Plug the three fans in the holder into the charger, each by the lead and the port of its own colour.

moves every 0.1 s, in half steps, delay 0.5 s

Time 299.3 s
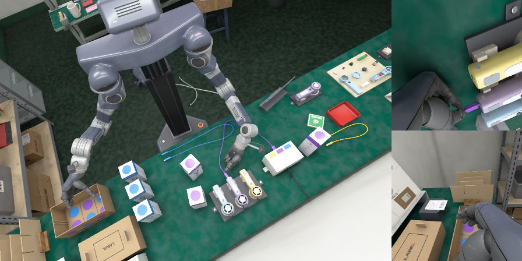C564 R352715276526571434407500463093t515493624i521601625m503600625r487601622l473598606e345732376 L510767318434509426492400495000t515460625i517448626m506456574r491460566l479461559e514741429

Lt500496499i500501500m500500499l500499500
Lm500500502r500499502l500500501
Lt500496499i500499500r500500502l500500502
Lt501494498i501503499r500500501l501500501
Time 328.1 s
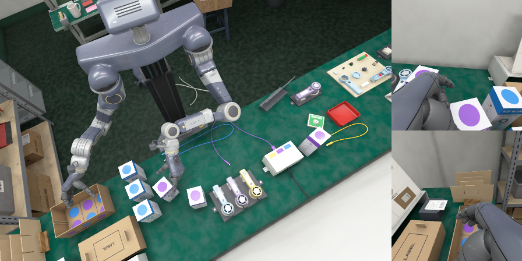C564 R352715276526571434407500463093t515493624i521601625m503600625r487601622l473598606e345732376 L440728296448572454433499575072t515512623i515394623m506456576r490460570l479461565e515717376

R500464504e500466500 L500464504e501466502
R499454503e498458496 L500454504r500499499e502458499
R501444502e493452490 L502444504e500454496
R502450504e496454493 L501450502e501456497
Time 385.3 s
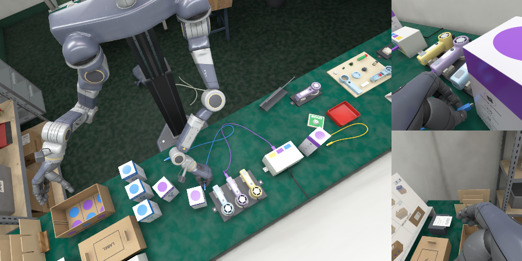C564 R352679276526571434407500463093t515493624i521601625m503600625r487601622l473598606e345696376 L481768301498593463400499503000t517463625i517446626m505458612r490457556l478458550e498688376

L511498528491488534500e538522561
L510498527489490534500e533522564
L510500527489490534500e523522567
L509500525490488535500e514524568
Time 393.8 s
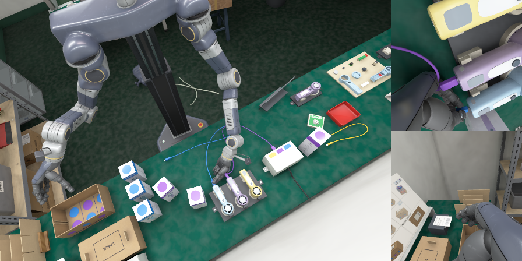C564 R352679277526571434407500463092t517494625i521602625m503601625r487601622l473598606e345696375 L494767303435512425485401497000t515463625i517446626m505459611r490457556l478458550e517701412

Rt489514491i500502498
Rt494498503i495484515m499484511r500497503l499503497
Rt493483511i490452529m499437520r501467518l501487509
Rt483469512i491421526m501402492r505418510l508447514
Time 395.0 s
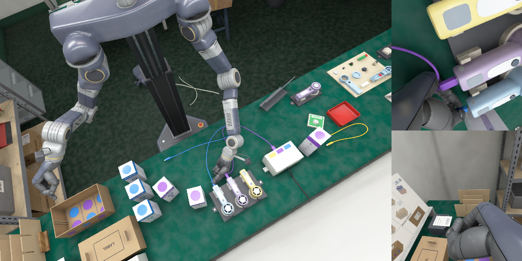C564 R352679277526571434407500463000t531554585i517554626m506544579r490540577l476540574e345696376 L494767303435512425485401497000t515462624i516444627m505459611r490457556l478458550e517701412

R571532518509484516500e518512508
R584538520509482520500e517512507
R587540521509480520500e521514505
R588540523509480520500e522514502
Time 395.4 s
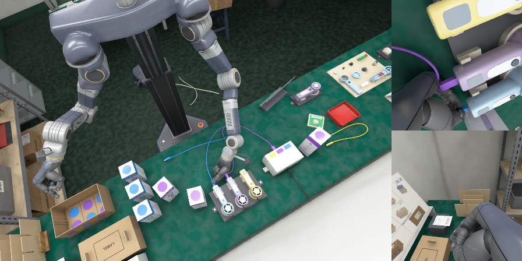C564 R353679277526572435407499462000t522545582i517549625m507544574r490540566l478539560e345696376 L494767303435512425485401497000t515462624i516444627m505459611r490457556l478458550e517701412

R588540523507480521500e521512500
R588538523507478521500e517510498
R586538524506478519500e515506494
R586538524503478519500e511504492
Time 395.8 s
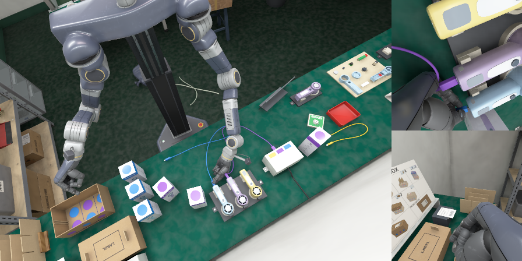C564 R369687281523578443413490451000t521544580i517548625m507544574r490540566l478539560e349698377 L494767303435512425485401497000t515462624i516444627m505459611r490457556l478458550e517701411

R588538523502476520500e511504487
R588538523502476520500e511502483
R589540525501474518500e512502480
R587540526500474516500e512502480
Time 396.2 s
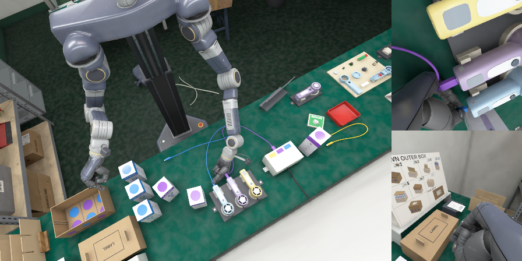C564 R388696286518585450425480437000t521544580i517548625m507544574r490540566l478539560e353701377 L494767303435512425485401497000t515462624i516444627m505459611r490457556l478458550e517701411

R584540525498474517500e516502480
R583542523495472516500e517502482
R583546523496470514500
R582548521496470514500
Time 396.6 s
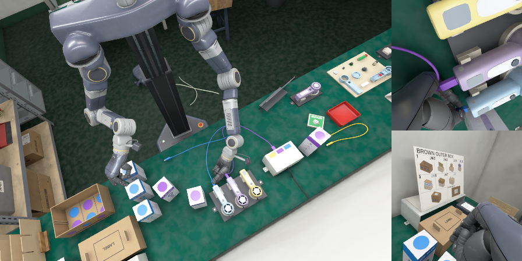C564 R407705291514588455441470425000t521544580i517548625m507544574r490540566l478539560e356702374 L494767303435512425485401497000t515462624i516444627m505459611r490457556l478458550e517701411

R579550521493472513500
R579552519493472513500
R577556520492470511500
R574558519491470509500
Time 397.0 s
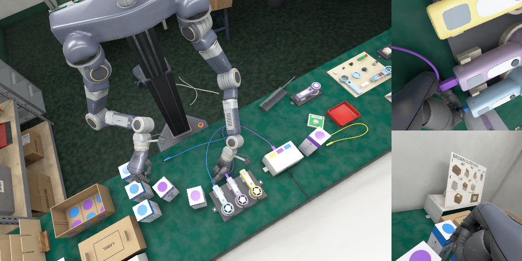C564 R426714296511589455462462416000t521544580i517548625m507544574r490540566l478539560e360703369 L494767303435512425485401497000t515462624i516444627m505459611r490457556l478458550e517701411

R573560517491470509500
R572562515491470509500
R569564515490468507500
R569564515489468506500
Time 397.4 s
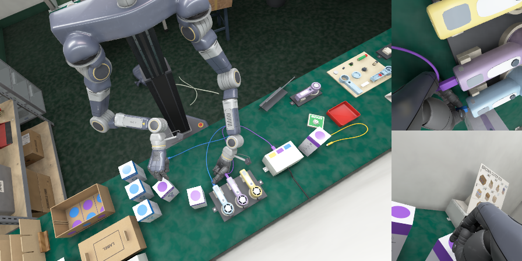C564 R444726301512588454486455412000t521544580i517548625m507544574r490540566l478539560e365704367 L494767303435512425485401497000t515462624i516444627m505459611r490457556l478458550e517701411

R567566514491470505500e533498477
R562564514491472505500
R552554508491476505500
R541542505494480501500
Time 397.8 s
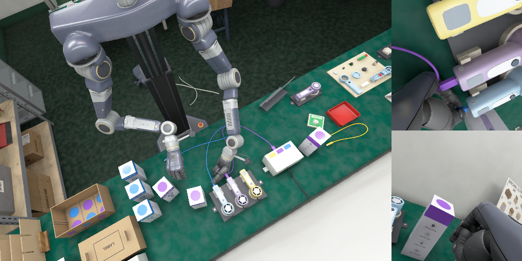C564 R461739304516586451510449414000t521544580i517548625m507544574r490540566l478539560e371705365 L494767303435512425485401497000t515462624i516444627m505459611r490457556l478458550e517701411

R530530504496486500500
R518518504496490502500
R507506501
hold
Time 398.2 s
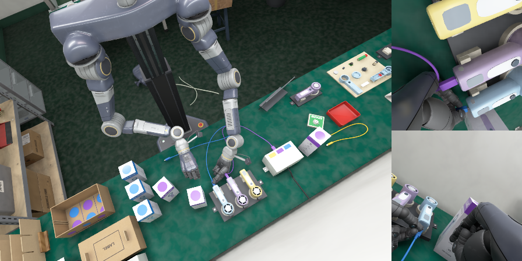C564 R476754307523583450531445423000t521544580i517548625m507544574r490540566l478539560e379705361 L494767303435512425485401497000t515462624i516444627m505459611r490457556l478458550e517701411

hold
R501504497
R504510495 L502494492
R507514492
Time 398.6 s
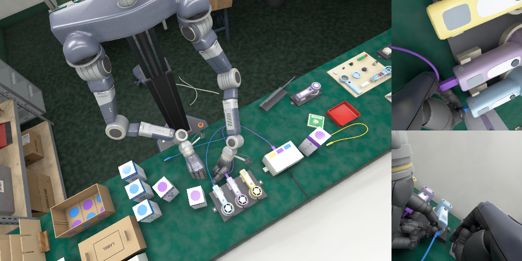C564 R482760308527582449539442428000t521544580i517548625m507544574r490540566l478539560e384704357 L494767303435512425485401497000t515462624i516444627m505459611r490457556l478458550e517701411

R510516490 L500492491
R510516490
R508512493 L500492491
R505508497
R504504498
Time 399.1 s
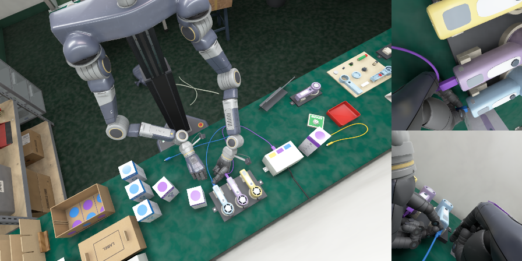C564 R482761307527582449539442428000t521544580i517548625m507544574r490540566l478539560e385704356 L494767303435512425485401497000t515461624i516444627m505459611r490457556l478458550e517701411

R501502497
hold
hold
hold
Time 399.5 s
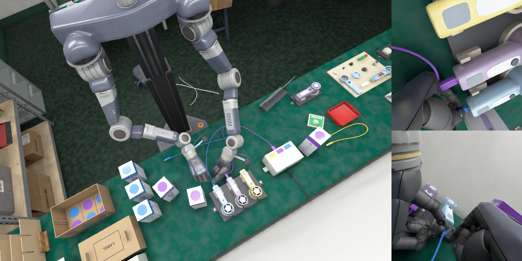C564 R485764305527582449539442428000t521544580i517548625m507544574r490540566l478539560e390703354 L494767303435512425485401497000t515461624i516444627m505458612r490457556l478458550e517701412

R497500504
R499502507
R501504506
R505504504
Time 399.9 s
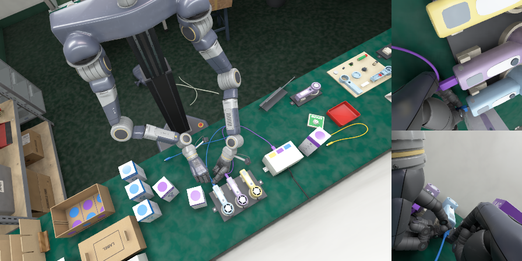C564 R486765305527582449539443428000t521544580i517548625m507544574r490540566l478539560e391703353 L494767303435512425485401497000t515461624i516444627m505458612r490457556l478458550e517701412

R504500500
R503498496
R502498495 L501494490
R502500495
R502500495
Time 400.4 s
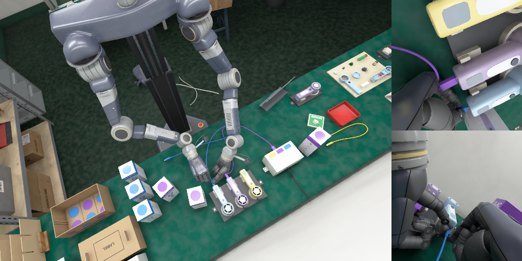C564 R486765306527582449539443428000t521544580i517548625m507544574r490540566l478539560e392703354 L494767303435512425485401497000t515461624i516444627m505458612r490457556l478458550e517701412

R502500495i500501500
hold
R501500497i499503501
Ri499504502
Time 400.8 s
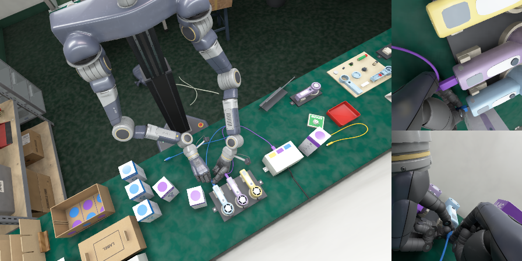C564 R487765305527582449539442428000t521544580i517548624m507544574r490540566l478539560e393702353 L494767303435512425485401497000t515461624i516444627m505458612r490457556l478458550e517701412

Ri499505502
Ri499505502
R500498496
R503498494i499504501
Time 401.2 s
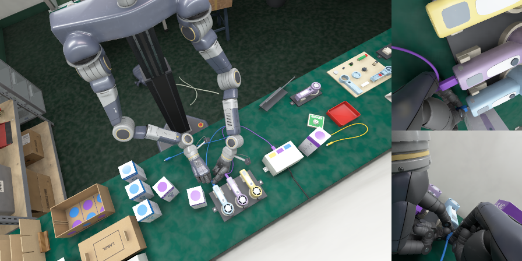C564 R487765305527582449539442428000t521544580i518545623m507544574r490540566l478539560e394702353 L494767303435512425485401497000t515461624i516444627m505458612r490457556l478458550e517701411

R502498492i499506502
R502498492
R504498491
R504498491i498509503
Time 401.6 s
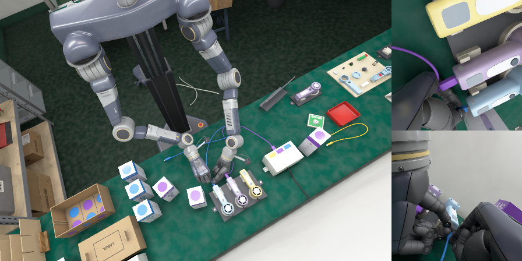C564 R488765305527582449539443428000t521544580i518544623m507544574r490540566l478539560e394702353 L494767303435512425485401497000t515461624i516444627m505458612r490457556l478458550e517701411

R502498492i498512504
Ri497513505
Ri497515506
Ri497516506
